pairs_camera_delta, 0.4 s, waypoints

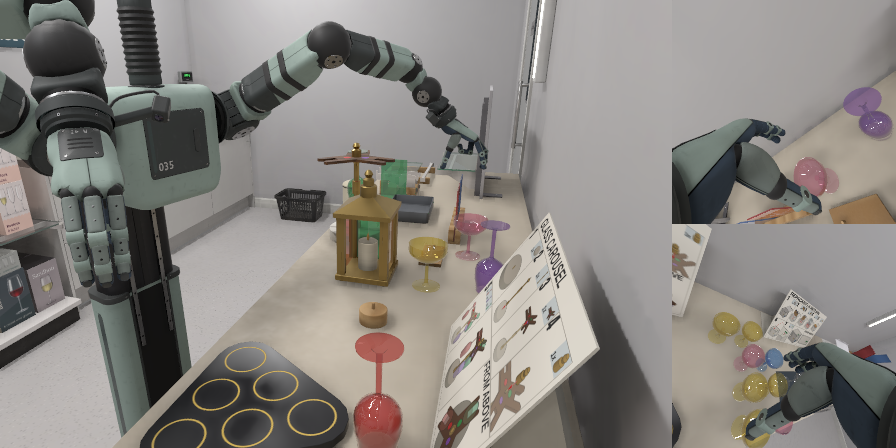R -212 26 428, 1 94 33, 46 29 -84, 81, tips 13 -10 103, 18 89 104, 3 90 105, -11 90 102. L 317 -147 1111, 2 94 33, -100 0 4, 81, tips 12 9 103, 20 -89 104, 6 -88 105, -8 -34 55. Base. Camera 513, -1 -94 -33

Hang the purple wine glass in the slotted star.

R: position x=+0 y=+0 z=+0 | L: position x=+47 y=+103 z=-109 rotation rx=+0.1 ry=+7.1 rz=+1.8 thumb thumb_x=+0 thumb_y=+0 thumb_z=+0 index index_x=+0 index_y=+0 index_z=+0 middle middle_x=+0 middle_y=+0 middle_z=+0 ring ring_x=+0 ring_y=+0 ring_z=-1 | base forward=+0 left=+0 turn_left=+0.0
